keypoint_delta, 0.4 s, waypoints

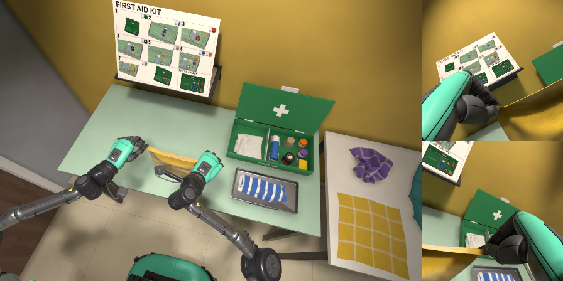R 25 698 300, 15 91 40, 54 -41 74, 0, tips 19 44 124, 17 54 126, 5 41 122, -13 47 122, -28 49 109. L -208 696 353, 42 72 55, -24 67 -70, 0, tips 13 -43 124, 19 -51 126, 3 -48 125, -13 -47 122, -27 -49 109. Base. Camera 1019, 5 87 48, 100 -5 0

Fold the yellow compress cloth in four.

R513504512479496511485498507t499525488i503481493m500499499r500500500l500501500 L508501516492503499494503499t505473488i500516493m502507496r500500500l500499500 B500500500
